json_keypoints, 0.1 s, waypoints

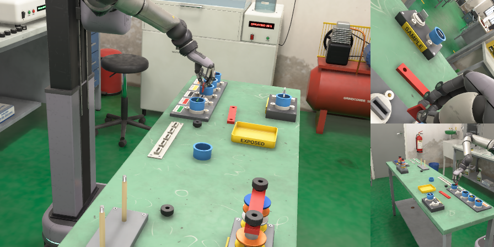R 445 -215 98, 3 -2 -100, 100 -9 3, 0, tips 13 34 104, 20 45 105, 5 47 105, -8 36 47. Base. Camera 579 -1645 576, -12 91 -40, 99 16 6
{"arm": {"points": [441.2, -212.4, 218.4, 434.7, -213.9, 98.1, 454.7, -215.6, 98.8], "thumb": [12.7, 34.5, 104.1], "index": [20.3, 45.5, 105.1], "middle": [4.8, 46.6, 104.5], "ring": [-8.1, 35.6, 47.1]}, "base": [0.0, 0.0, 0.000]}

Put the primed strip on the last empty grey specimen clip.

{"arm": {"points": [438.6, -179.3, 205.3, 432.8, -178.5, 85.0, 452.7, -180.2, 85.7], "thumb": [14.5, 49.3, 97.8], "index": [18.3, 37.4, 101.8], "middle": [4.4, 39.7, 101.0], "ring": [-8.1, 35.2, 47.4]}, "base": [0.1, 0.5, 0.000]}
